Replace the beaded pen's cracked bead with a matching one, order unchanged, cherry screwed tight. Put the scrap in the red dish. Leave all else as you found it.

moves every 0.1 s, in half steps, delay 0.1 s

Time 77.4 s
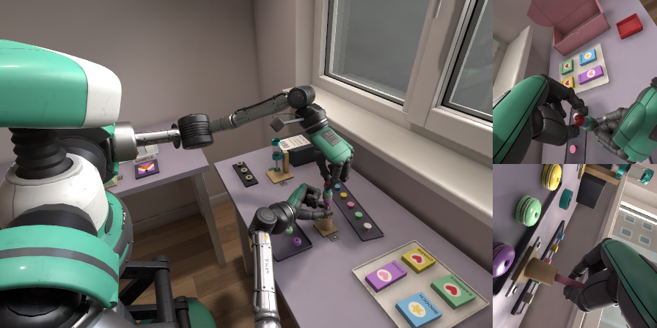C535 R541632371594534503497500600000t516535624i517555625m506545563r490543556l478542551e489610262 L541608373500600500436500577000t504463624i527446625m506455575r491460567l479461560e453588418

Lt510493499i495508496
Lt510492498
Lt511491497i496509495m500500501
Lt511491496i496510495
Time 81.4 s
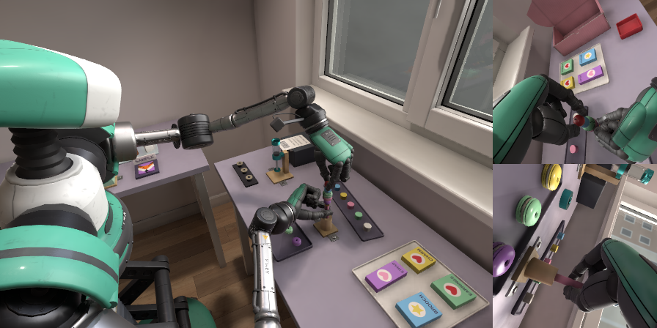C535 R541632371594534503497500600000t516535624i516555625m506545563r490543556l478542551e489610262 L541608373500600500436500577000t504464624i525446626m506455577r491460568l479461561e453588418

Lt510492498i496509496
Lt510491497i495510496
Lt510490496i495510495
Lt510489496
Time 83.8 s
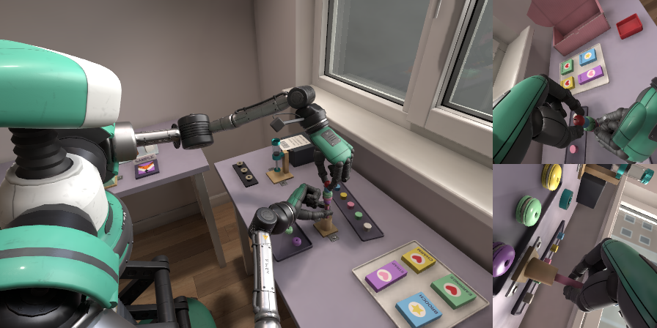C535 R541632371594534503497500600000t516535624i516555625m506545563r490543556l478542551e489610262 L541608373500600500436500577004t511468625i520443626m506455577r491460568l479461561e453588417

hold
hold
Lt500502499i499498499
Lt499505499i499495499
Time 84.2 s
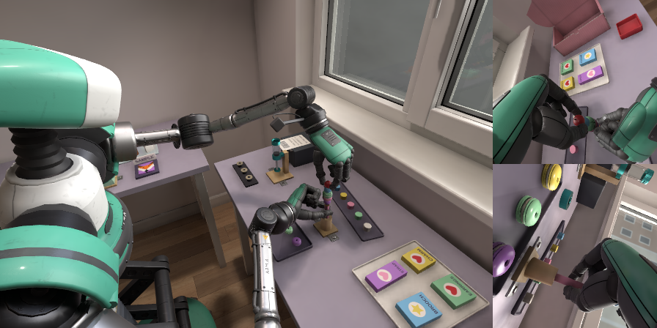C535 R541632371594534503497500600000t516535624i516555625m506545563r490543556l478542551e489610262 L541608373500600500436500577006t517469625i516442626m506455577r491460568l479461561e453588418

Lt498504499
Lt494502500i504498500
Lt489498500i510502500
Lt487495500i512505500
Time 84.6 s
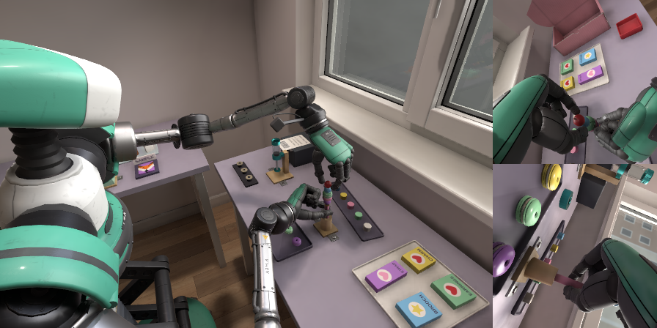C535 R541632371594534503497500600000t516535624i516555625m506545563r490543556l478542551e489610262 L541608373500600500436500577012t513473624i518437625m506455577r491460568l479461561e453588418

Lt491493500i509507500
Lt498492500i502508499
Lt506489500i496511498
Lt510488498i493512496
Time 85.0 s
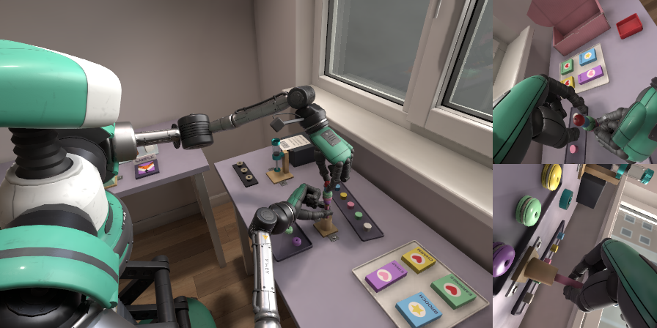C535 R541632371594534503497500600000t516535624i516555625m506545563r490543556l478542551e489610262 L541608373500600500436500577000t503465624i528446625m506455577r491460568l479461561e453588418

Lt511493499i495509497
Li495508497
hold
Lt510492498i495509496
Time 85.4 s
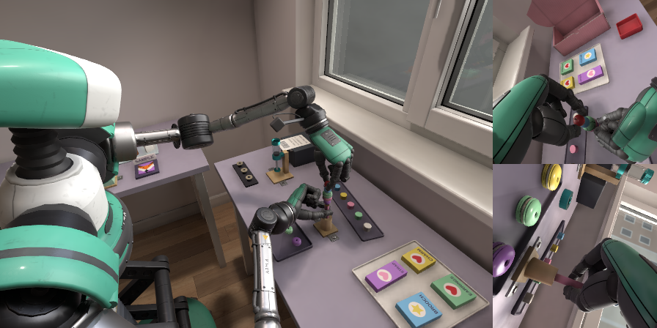C535 R541632371594534503497500600000t516535624i516555625m506545563r490543556l478542551e489610262 L541608373500600500436500577000t506465625i525446625m506455577r491460568l479461561e453588418

Lt510490497i495510495
Lt510489496
Lt509488496i496511495
Lt508487495
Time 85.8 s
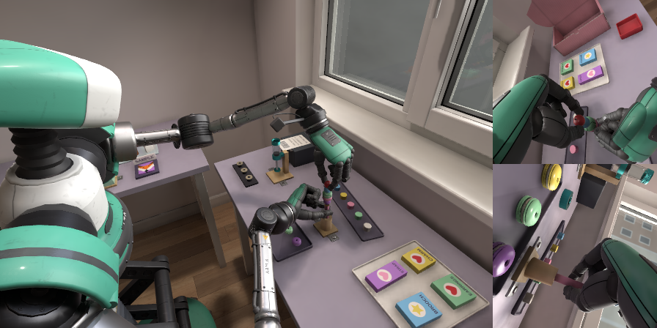C535 R541632371594534503497500600000t516535624i516555625m506545563r490543556l478542551e489610262 L541608373500600500436500577005t512469625i519443626m506455577r491460568l479461561e453588417

hold
Lt502501500i500499500
Lt500504500i499496500
Lt500505500i500496500
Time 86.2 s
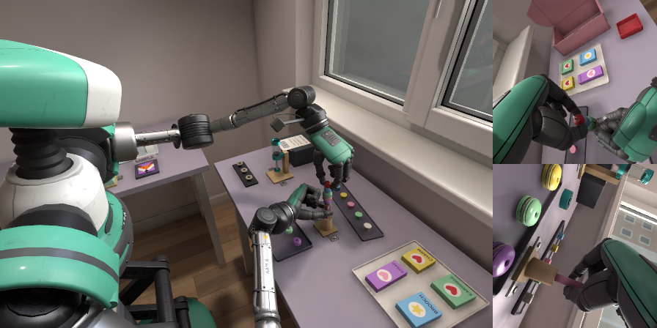C535 R541632371594534503497500600000t516535624i516555625m506545563r490543556l478542551e489610262 L541608373500600500436500577007t516470625i516440626m506455577r491460568l479461561e453588417

Lt496503500i502497500
Lt491500500i508500500
Lt487496500i512504500
Lt488493500i511506500
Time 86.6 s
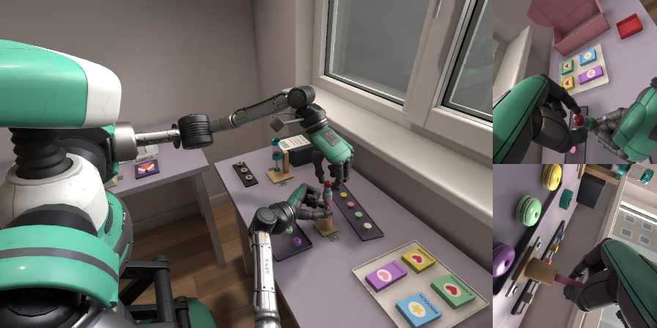C535 R541632371594534503497500600000t516535624i516555625m506545563r490543556l478542551e489610262 L541608373500600500436500577012t512474625i519437626m506455577r491460568l479461561e453588418

Lt495492499i505507499
Lt504490499i498510498
Lt509488498i493512496
Lt511493500
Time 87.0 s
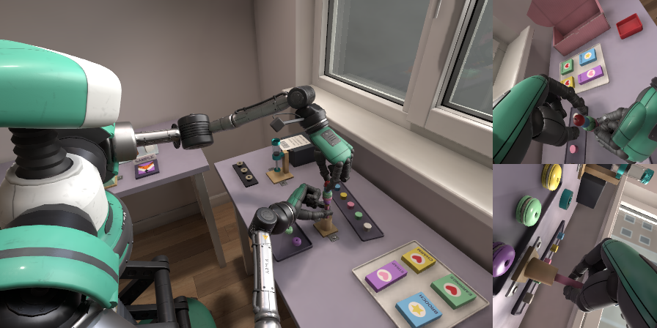C535 R541632371594534503497500600000t516535624i516555625m506545563r490543556l478542551e489610262 L541608373500600500436500577000t504464624i528447625m506455577r491460568l479461561e453588418

hold
Lt510493499i496508497
Lt510491497
Lt510491497i495509496
